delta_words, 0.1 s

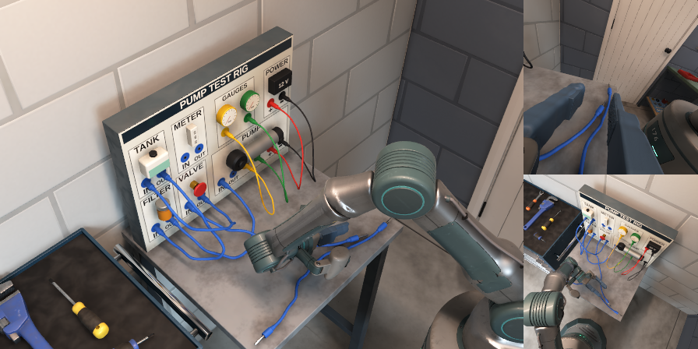R 193 1073 876, 76 34 55, 60 -6 -80, 42. Base. Camera 2057, 0 71 70, 100 0 0

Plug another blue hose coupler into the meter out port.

R right 30 down 21 away 13 tipnear 2 cw 13 tipright 2 B500500500
